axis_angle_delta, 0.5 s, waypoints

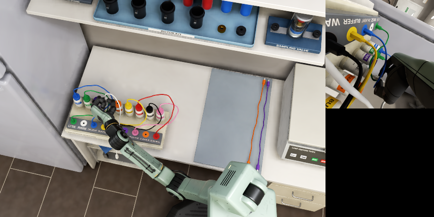R 586 553 921, 97 -13 -20, 14 99 1, 0, tips 22 42 128, 25 68 132, 8 54 75, -14 52 68. Base. Camera -177 210 2530, 41 4 -91, 6 -100 -2

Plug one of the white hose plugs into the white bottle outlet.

position: -0.1 0.0 -1.0; rotation: -0.86 0.50 0.03 0.7; thumb: 0.2 1.7 -0.9; index: 0.3 -1.8 -1.1; middle: 0.0 0.0 0.0; ring: 0.0 0.0 0.0
base: 0.0 0.0 0.0
